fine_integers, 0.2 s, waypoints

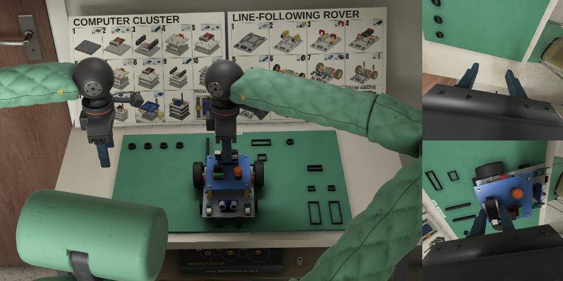R 680 -75 110, 0 0 -100, -98 -19 0, 29. L 590 188 149, 0 0 -100, -98 -20 0, 60. Camera -556 -355 1190, 75 19 -64, 21 -98 -4
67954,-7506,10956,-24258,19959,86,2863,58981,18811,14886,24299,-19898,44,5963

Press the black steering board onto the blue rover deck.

68002,-7665,10909,-24250,19969,76,0,59023,18640,14916,24298,-19907,27,5963
